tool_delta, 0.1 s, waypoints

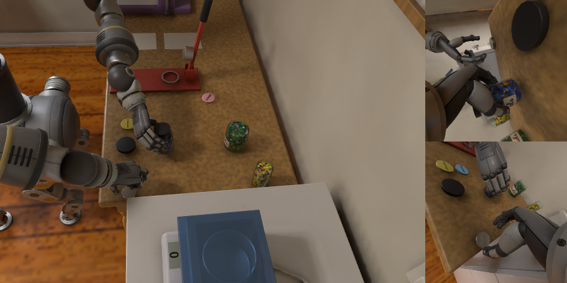R -147 784 450, 0 100 0, 80 0 60, 51, tips 12 8 105, 20 72 106, 5 71 105, -8 34 56, -18 33 50. L -74 779 592, 81 57 -13, 20 -6 98, 46, tips 12 -7 105, 17 -66 106, 3 -64 105, -11 -62 102, -23 -66 92. Camera 835, 7 79 61, 100 -9 0

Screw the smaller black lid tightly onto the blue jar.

R500500499500500500499t500500500i500500500m500500500r500500500l500500500 L504500503499501500486t501463490i500523495m500512497r501506498l500500500
